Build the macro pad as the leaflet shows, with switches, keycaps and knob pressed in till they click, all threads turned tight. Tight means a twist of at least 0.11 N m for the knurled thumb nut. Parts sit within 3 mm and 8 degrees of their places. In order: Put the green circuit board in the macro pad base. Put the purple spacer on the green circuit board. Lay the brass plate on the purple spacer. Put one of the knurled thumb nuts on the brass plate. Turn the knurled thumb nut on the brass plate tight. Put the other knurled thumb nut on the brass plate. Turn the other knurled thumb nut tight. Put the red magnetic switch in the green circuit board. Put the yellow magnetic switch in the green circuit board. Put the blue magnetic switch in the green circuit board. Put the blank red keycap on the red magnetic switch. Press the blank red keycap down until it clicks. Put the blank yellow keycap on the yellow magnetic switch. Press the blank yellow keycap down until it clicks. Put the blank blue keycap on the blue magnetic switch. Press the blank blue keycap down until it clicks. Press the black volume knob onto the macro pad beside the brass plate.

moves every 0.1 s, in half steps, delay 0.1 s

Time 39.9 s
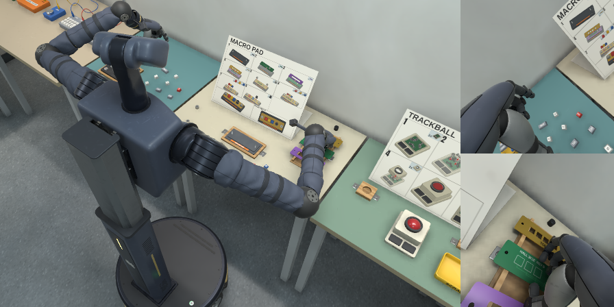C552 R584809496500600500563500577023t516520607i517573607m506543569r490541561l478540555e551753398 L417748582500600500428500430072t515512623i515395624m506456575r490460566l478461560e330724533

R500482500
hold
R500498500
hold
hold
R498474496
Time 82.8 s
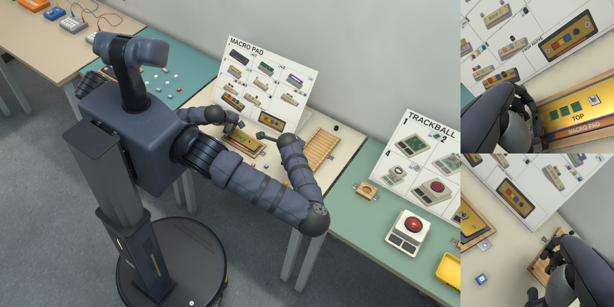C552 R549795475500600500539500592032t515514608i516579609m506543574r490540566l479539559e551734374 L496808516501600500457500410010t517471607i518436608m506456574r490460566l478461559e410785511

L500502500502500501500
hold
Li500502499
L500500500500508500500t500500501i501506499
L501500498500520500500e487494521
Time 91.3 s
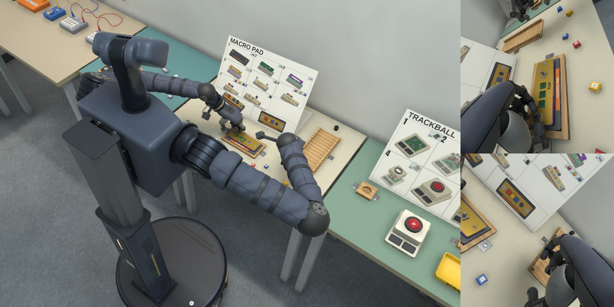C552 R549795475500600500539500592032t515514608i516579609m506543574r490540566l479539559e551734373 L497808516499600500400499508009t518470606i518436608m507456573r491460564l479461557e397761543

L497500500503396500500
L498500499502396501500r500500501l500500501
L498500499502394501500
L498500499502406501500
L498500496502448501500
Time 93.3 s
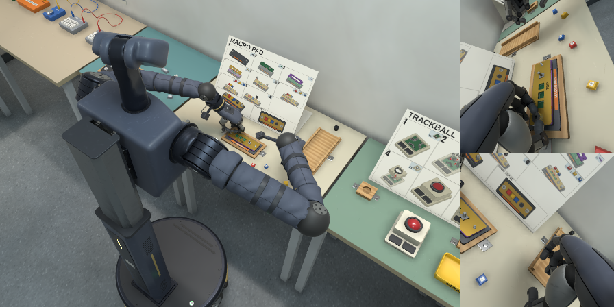C552 R549795475500600500539500592032t515514608i516579609m506543574r490540566l479539559e551734373 L497808516500600500404500529004t519467606i518440607m507456568r491460561l479461555e398758545

L502500497499588502500t500489494m500500497r500499498l500499498
L501500498499592502500i502510495
L501502498499598502500m500499498r499499498l500499499
L501502496500602500500t499490495r499499499l500499499e590476479
L499500494500606500500
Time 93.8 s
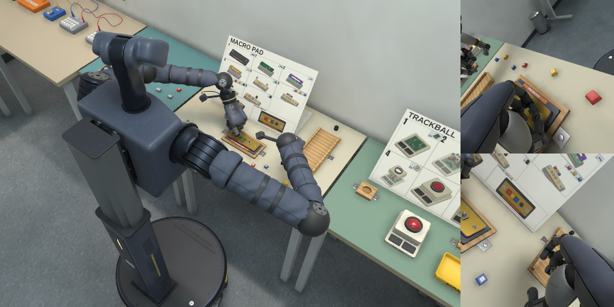C552 R549795475500600500539500592032t515514608i516579609m506543574r490540566l479539559e551734373 L497808515500600500460499592004t519466606i518440607m507456564r490459557l479459552e413752545

L498500496499606502500e600470462
L498500496499606502500r500498499
L497500498502590501500t500491495
L498500499502548501500
L498500499
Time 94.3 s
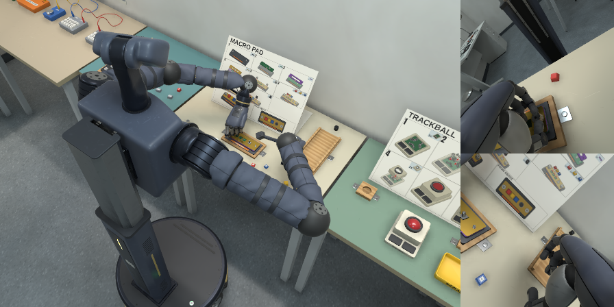C552 R549795475500600500539500592032t515514608i516579609m506543574r490540566l479539559e551734374 L497808514500600500551500586004t518467606i518440608m507455563r490457556l478459551e437745535

hold
hold
L500500500501488498500t500494497i501505497
L500500500501472498500t500499500i500501500
L500500503501440498500t500501500i500499500e452510532
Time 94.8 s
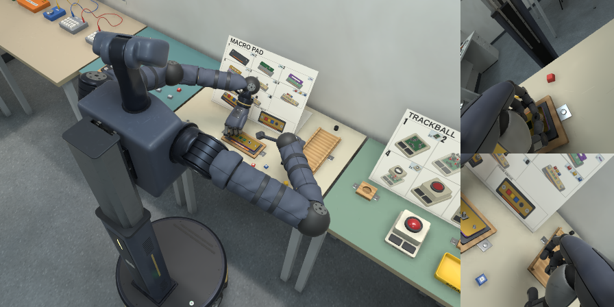C552 R549795475500600500539500592032t515514608i516579609m506543574r490540566l479539559e551734373 L497808514500600500553500584004t518467606i518440607m507455563r490457556l478459551e438744535

L500500503500410500500t500503500i500497500
L500500503500398500500e408520544
L500500503500396500500
L500500503500394497500m500501504r500501502l500501502
L499500504500396497500i500499500m500501507r500501504l500501503e410506528
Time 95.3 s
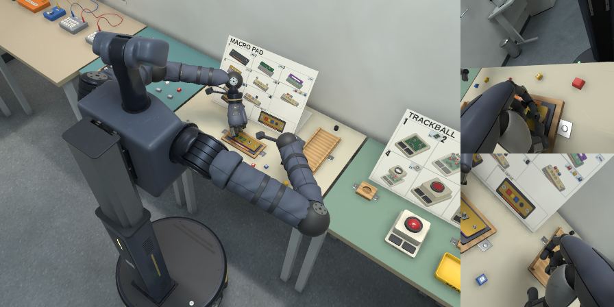C552 R549795475500600500539500592032t515514608i516579609m506543574r490540566l479539559e551734373 L497808515499600501478499597009t518470606i518437607m507455563r490457556l478459551e419749544

L498498503500404497500m500501507r500503505
L499498502500412497500m500500506r500501506l501501505e440510508
L497500500498416499500m500500504r500500504
L497502500500418500500r500499503l501501504
L497500500500418500500m500500502r500500502l500500502
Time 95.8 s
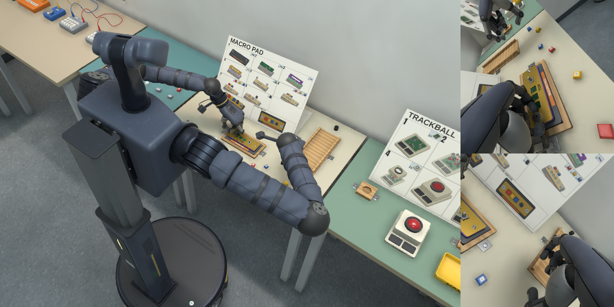C552 R549795475500600500539500592032t515514608i516579609m506543574r490540566l479539559e551734373 L497808516500600500410500544009t518470606i518436608m507457572r490459563l479461557e400751548

L499500502500408500500l500500502
L499500502500398500500r500501501
L497500500501394498500r500501501
L497500500503394500500
L498500499502394501500
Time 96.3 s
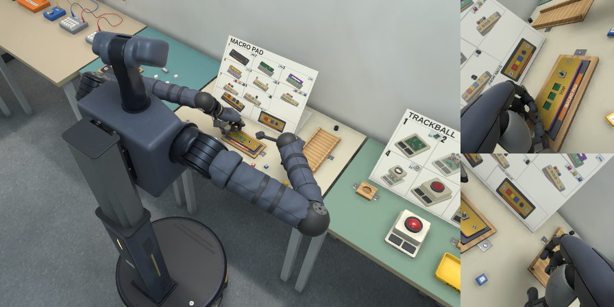C552 R549795475500600500539500592032t515514608i516579609m506543574r490540566l479539559e551734373 L496808516500600499409500458009t518470606i518436608m507457574r490460566l479461560e400766539

L498500499500398503500
L497502498500434503500
L498502499502476501500t499499500e522504487
hold
hold
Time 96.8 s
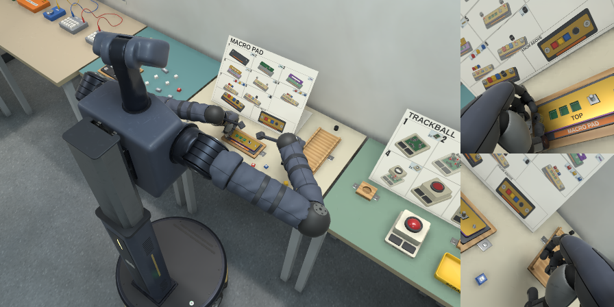C552 R549795475500600500539500592032t515514608i516579609m506543574r490540566l479539559e551734373 L496808516501600500457500410009t518470607i518436608m507457574r490460566l479461560e412776526

hold
hold
L501500498500510500500i500505500
L500500500500528500500t501500500
L500500500499560502500
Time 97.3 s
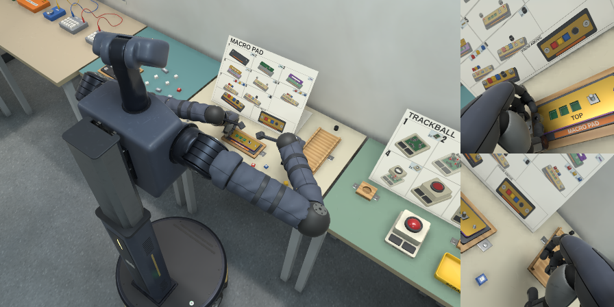C552 R549795475500600500539500592032t515514608i516579609m506543574r490540566l479539559e551734373 L496808516500600500452500412008t517470607i518438608m507457574r490460566l479461560e410774528

L502500501499590502500t501494498i501503498m500500499r500500499l500500499e443458560
L502500501500604500500t501487495i502508495m500500497r500500497l500500497
L502500501500604500500t502482492i503513492l501500497
L503498500498602499500t501485493m500500497r500500497
L504500498497598500500i501513493m500500497r500500497l501499498
